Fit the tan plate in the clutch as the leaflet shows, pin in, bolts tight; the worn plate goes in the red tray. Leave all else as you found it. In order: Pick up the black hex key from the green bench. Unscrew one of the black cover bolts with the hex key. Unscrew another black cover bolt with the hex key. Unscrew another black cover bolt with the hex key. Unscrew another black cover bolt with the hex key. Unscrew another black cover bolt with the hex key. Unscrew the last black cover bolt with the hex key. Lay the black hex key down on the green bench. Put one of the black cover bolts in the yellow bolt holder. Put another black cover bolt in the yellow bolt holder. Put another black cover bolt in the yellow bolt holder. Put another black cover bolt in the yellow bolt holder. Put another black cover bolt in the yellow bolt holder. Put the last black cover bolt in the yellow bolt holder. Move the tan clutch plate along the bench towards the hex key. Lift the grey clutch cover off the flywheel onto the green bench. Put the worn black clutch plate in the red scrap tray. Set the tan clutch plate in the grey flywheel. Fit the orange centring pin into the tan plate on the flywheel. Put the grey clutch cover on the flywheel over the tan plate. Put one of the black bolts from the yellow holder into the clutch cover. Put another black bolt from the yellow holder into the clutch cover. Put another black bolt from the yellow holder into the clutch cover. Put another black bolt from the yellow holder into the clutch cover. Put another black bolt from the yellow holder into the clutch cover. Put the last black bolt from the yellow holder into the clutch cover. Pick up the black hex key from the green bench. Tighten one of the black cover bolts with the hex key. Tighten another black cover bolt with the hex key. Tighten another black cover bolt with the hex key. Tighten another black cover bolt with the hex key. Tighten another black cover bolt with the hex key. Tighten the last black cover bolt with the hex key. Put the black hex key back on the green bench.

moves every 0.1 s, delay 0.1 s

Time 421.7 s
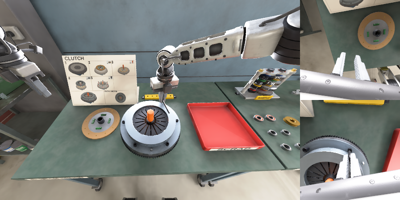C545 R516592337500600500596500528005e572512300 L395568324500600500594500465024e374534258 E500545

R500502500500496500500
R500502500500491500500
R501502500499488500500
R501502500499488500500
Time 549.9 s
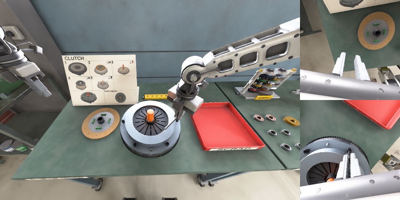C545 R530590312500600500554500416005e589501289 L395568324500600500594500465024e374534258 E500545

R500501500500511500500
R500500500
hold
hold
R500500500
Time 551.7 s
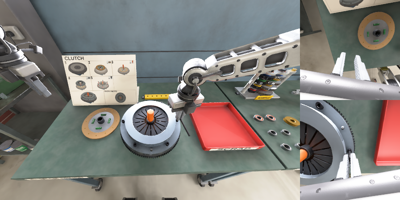C545 R532592311500600500590500544005e594508289 L395568324500600500594500465024e374535258 E500545

R501500502500442501500
R501500503500442500500e503505500
R500500503500442500500
R499500503500442500500
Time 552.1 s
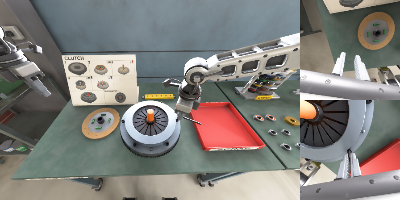C545 R533591312500600500524500597005e595510289 L395568324500600500594500465024e374534258 E500545

R499500503500442501500e501504501
R498500502500442501500
R497500502500442501500
R497500501500442500500e498504502
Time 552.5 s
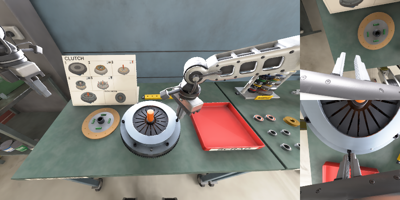C545 R532592314500600501441500580005e596513290 L395568324500600500594500465024e374535258 E500545

R496500501500442500500
R496500500499441500500
R496500500499442501500e499504502
R496500499499442501500e500502501
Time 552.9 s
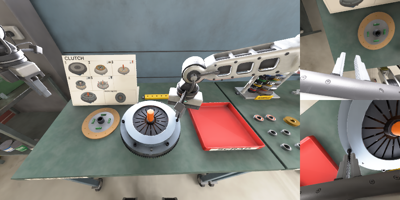C545 R531592314501600500400501505005e595514290 L395568323500600500594500465024e374534258 E500545

R496500498500442501500e499503501
R497500497500442500500e500504501
R497500497500442500500
R498498498499458500500
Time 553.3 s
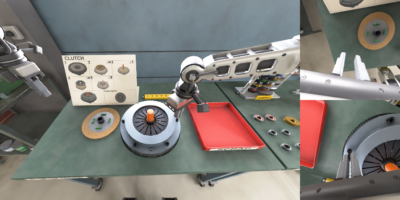C545 R530592314500600500432501427005e595516291 L395568323500600500594500465024e374534258 E500545

R499496499499482501500
R500494499500498501500
R500494500500505500500
R501496501500524499500e500494499
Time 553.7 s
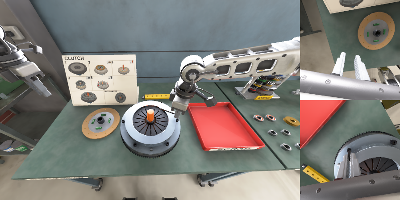C545 R530590313500600500452500412005e595516291 L395568324500600500594500465024e374534258 E500545

R501499502500546500500e499494499
R502500502500556500500
R503500502500558500500
R503500501500558500500e500495498
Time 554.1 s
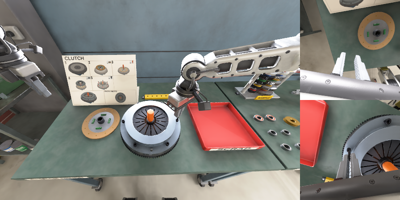C545 R530589314500600500413500451005e595514290 L395568324500600500594500465024e374534258 E500545

R503501500500558500500
R503501499500558500500
R503500499500559500500e500494498
R503500498500559500500
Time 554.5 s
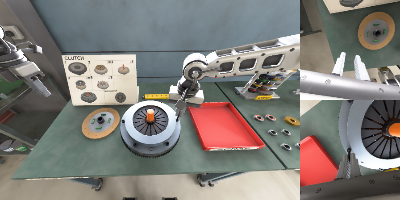C545 R531589314500600500407500536005e596512289 L395568324500600500594500465024e374534258 E500545

R502500498500558500500
R502500498500558500500e498495499
R501500497500559500500
R500500497500559500500
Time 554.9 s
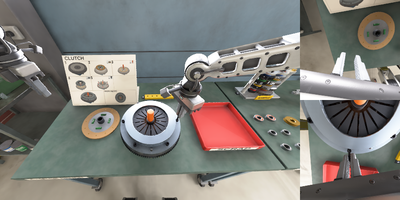C545 R533590313500600500480500598005e596509288 L395568324500600500594500465024e374534258 E500545

R500501497500558500500e497492499
R499501497499558500500
R498500497499558500500
R498500498500559499500e495491500
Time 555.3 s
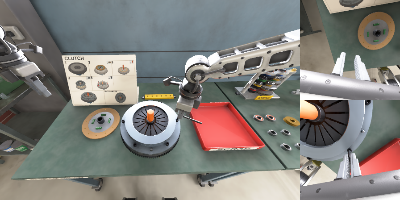C545 R532590312500600500554500584005e595507288 L395568324500600500594500465024e374534258 E500545

R498500498500559499500
R497500499500558500500
R497500500500558500500e494491500
R497501501500559500500
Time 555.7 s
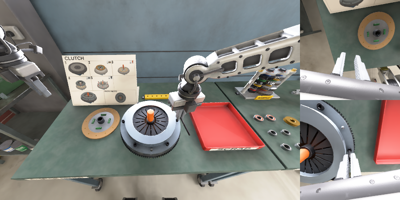C545 R531590311500600500599500512005e592504288 L395568324500600500594500465024e374534258 E500545

R497500501500559499500
R497500501500558500500e495498501
R498500502500556500500e499502501
R499500502500537500500
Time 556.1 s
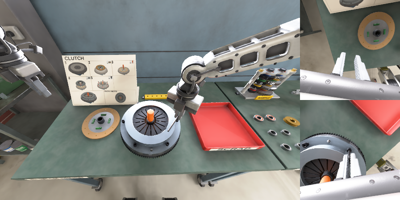C545 R530590312500600500564500423005e589501289 L395568323500600500594500465024e374534258 E500545

hold
R500500500500502500500
hold
hold
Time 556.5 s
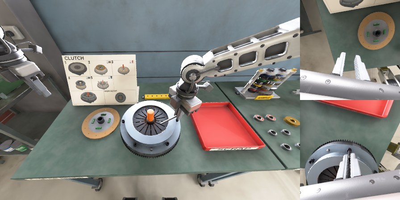C545 R530590312500600500545500411005e589501289 L395568324500600500594500465024e374534258 E500545

R500502500500498500500
R500503499500496500500
R500503499500495500500
R500503500500492500500
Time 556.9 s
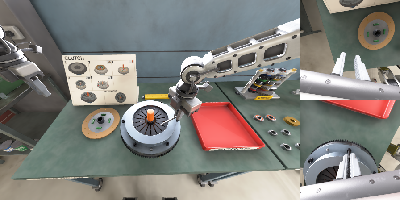C545 R530591312500600500550500413005e589502289 L395568324500600500594500465024e374534258 E500545

R501502499500475500500
R502501498500455500500
R502500498500444500500
R503500499499442500500e506506500
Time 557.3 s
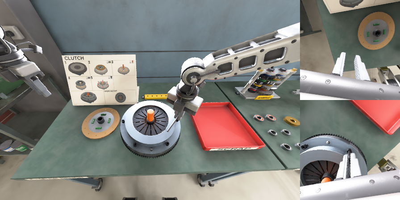C545 R530591311500600500589500455005e591505289 L395568324500600500594500465024e374534258 E500545

R503500499499442500500
R503500500500442500500
R503500501500442501500
R502500501500442501500e503505499
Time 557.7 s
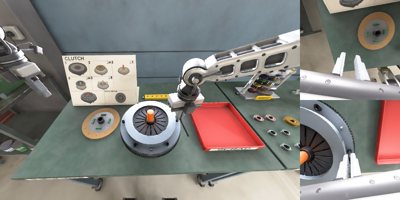C545 R532592311500600500592500540005e594509289 L395568324500600500594500465024e374535258 E500545

R502500502500442500500
R501500502500442500500
R501500502500442500500
R500500502500442501500e502504500
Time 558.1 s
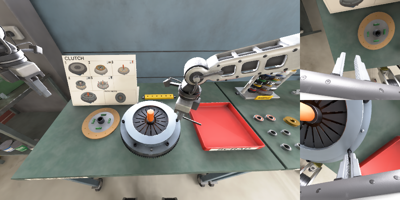C545 R533591312501600500528499596005e596511289 L395568323500600500594500465024e374534258 E500545

R499500503500442501500
R498500502500442500500
R498500502500442500500e498504502
R497500502499442500500
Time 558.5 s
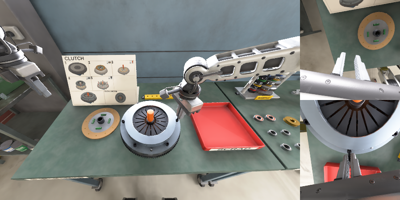C545 R532591313501600501454499589005e596512289 L395568324500600500594500465024e374534258 E500545

R497500501499442501500
R497500501500442501500e500504501
R496500500500442501500
R496500499500442500500
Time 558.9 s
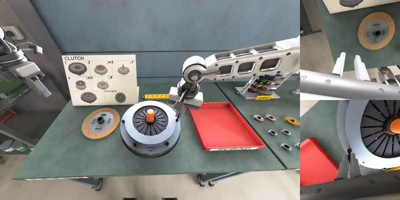C545 R531591314500600501402500521005e596514290 L395568324500600500594500465024e374534258 E500545

R496500498500442500500e498503502
R497500498499442500500e498502502
R497500497499441500500
R498500497499444500500
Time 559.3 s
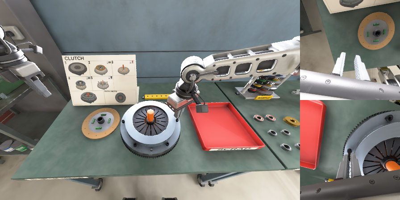C545 R530591314500600500429500430005e595516291 L395568324500600500594500465024e374534258 E500545

R499498498500465500500
R500495499
R500494499500500500500
R500495500500510500500e499494499
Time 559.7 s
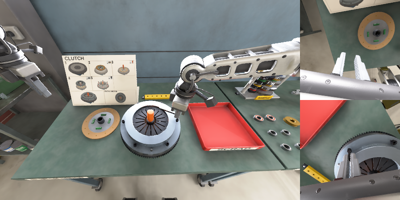C545 R530590313500600500453500412005e596517291 L395568324500600500594500465024e374534258 E500545

R501497502500531500500e498493499
R501499502500550500500
R502500502500557500500
R503500502500558500500e502496498
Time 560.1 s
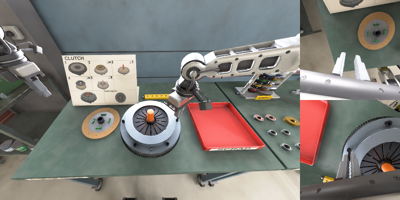C545 R530589314500600500415500448005e595515290 L395568324500600500594500465024e374534258 E500545

R503500501500558500500
R503500500500558500500e500494498
R503501499500559500500
R503501498500559500500
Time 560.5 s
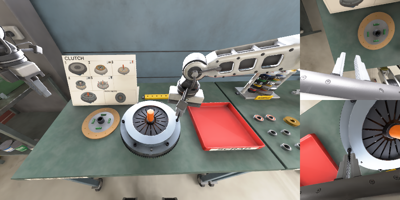C545 R532589314500600500410500543005e596512289 L395568324500600500594500465024e374534258 E500545

R503500498500558500500e500495498
R502500498500558500500
R501500497500558500500
R501500497500559500500e499493498
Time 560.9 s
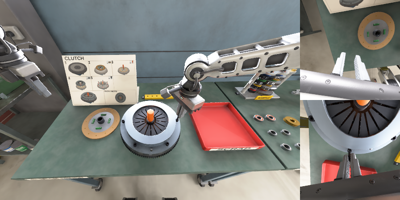C545 R532589313500600500476500597005e596511289 L395568324500600500594500465024e374534258 E500545

R500500497500559500500
R499500497500558500500
R499501497500558499500e496493500
R498501498500559499500
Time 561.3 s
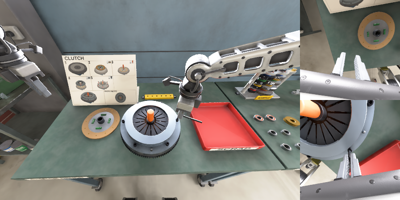C545 R532589312500600500550500586005e596508288 L395568324500600500594500465024e374534258 E500545

R497500498500559500500
R498500499500558500500e495492500
R498500499500558500500
R497500500500559500500
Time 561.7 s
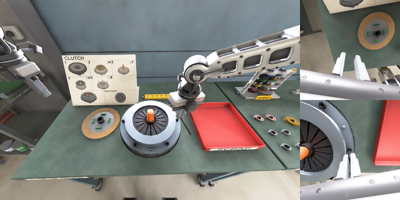C545 R531590311500600500600500505005e592504288 L395568324500600500594500465024e374534258 E500545

R497500500500559500500e492492501
R497500501500558500500
R497500502500558500500
R498501502500551500500e491491500
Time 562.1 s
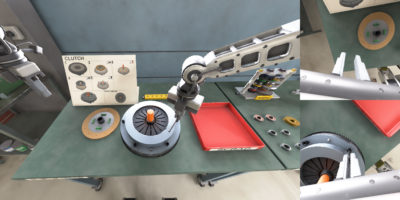C545 R530590311500600500567500426005e590501289 L395568324500600500594500465024e374534258 E500545

R499500501500529500500
R500500500499510500500
hold
hold
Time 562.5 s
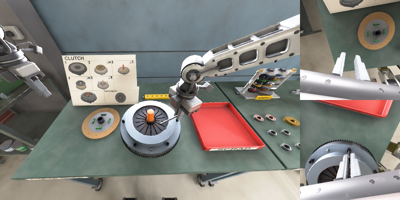C545 R530590312500600499545500411005e588499289 L395568324500600500594500465024e374534258 E500545

R500500500500499500500
R500501500501497500500
R500503500501495500500
R500503500500495500500
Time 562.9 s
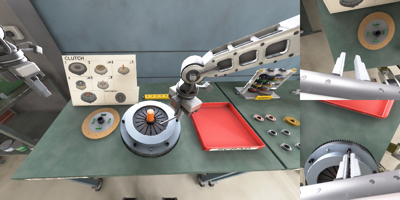C545 R530591312500600500549500413005e588500289 L395568324500600500594500465024e374534258 E500545

R500503500500488500500
R501502499500469500500
R502500498500452500500
R502500499500445500500
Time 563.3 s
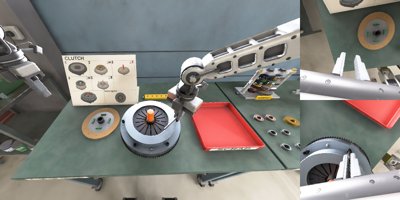C545 R530591311500600500581500441005e590502289 L395568324500600500594500465024e374534258 E500545

R503500499500444500500e506506499
R503500500500444500500
R502500500500444500500
R502500501500444500500
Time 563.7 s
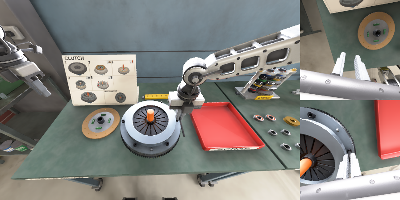C545 R531591311501600500598499522005e593506289 L395568324500600500594500465024e374534258 E500545

R502500502500444501500e505505499
R502500502500444501500
R501499502500451500500
R500497501500473500500
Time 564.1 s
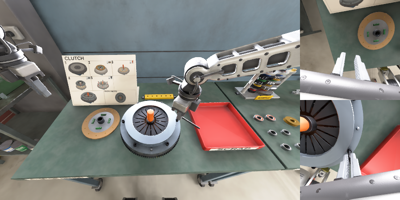C545 R532591312500600500559500581005e594508289 L395568324500600500594500465024e374534258 E500545

R499495500
R499494500500501501500
R500496499500516500500
R499498498500538500500e497493499
